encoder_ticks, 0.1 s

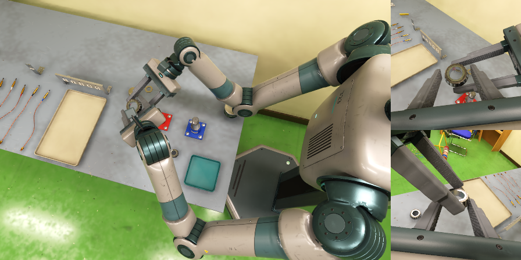R joints 33 -11 -8 108 30 -95 142, 691 50 249, 50 67 -55, 85 -50 16, 55. L joints 40 21 -27 118 -138 82 24, 690 62 271, 63 -54 -56, -51 -83 22, 66. Torso joints 765. Camera 370 320 1000, 12 -32 -94, -94 -34 0
2427,1923,1961,3276,2392,971,3665,55,2504,2288,1738,3387,473,2975,2316,66,765

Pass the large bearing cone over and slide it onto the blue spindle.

2417,1929,1970,3286,2419,961,3654,45,2506,2313,1758,3441,499,3013,2339,66,765
